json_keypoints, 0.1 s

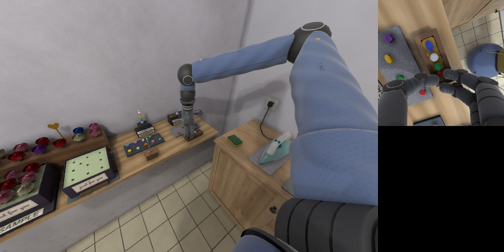R 678 -277 31, 0 0 -100, -97 25 0, 3, tips 0 -15 159, 15 14 161, -15 7 158. Camera 135 -42 530, 74 -33 -59, -41 -91 0
{"arm": {"points": [678.9, -277.1, 150.7, 689.8, -279.5, 30.7, 667.1, -273.7, 30.8], "thumb": [0.0, -15.4, 159.3], "index": [15.2, 13.6, 160.8], "middle": [-15.2, 7.4, 157.9]}}

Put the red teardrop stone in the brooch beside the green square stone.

{"arm": {"points": [678.4, -277.4, 154.0, 693.4, -280.8, 34.0, 662.5, -272.8, 34.1], "thumb": [0.0, -20.4, 159.3], "index": [15.2, 18.6, 160.8], "middle": [-15.2, 12.4, 157.9]}}
